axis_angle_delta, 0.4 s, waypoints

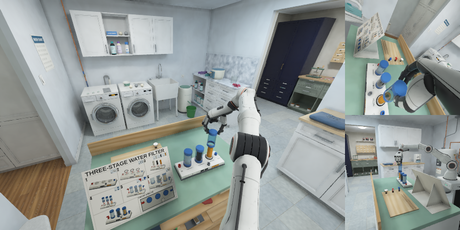R 687 -273 1126, 0 1 -100, 49 87 1, 49, tips 21 31 177, 34 102 178, 8 101 178, -14 61 79, -31 59 72. Base. Camera 32 136 1644, 86 -18 -48, -20 -98 0

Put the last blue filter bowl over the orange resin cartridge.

position: 0.1 -0.2 -4.9; rotation: 0.67 0.60 -0.44 1.1; gripper: 3.4; thumb: 0.1 1.8 -0.4; index: -0.1 -0.9 -0.2; middle: 0.1 -0.7 -0.2; ring: -0.1 0.0 0.0; little: 0.1 0.0 0.0
